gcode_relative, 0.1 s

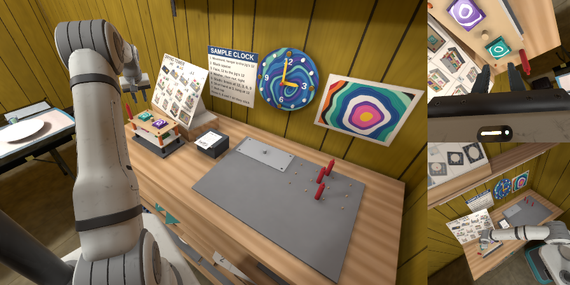R 350 669 251, 10 34 -93, -96 30 1, 30. Camera 114 -206 660, 46 63 -63, 79 -61 -4

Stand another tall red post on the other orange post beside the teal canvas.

G91 G1 X12.2 Y-20.2 Z-1.8 A0.1 B0.0 C-0.3 S30.2
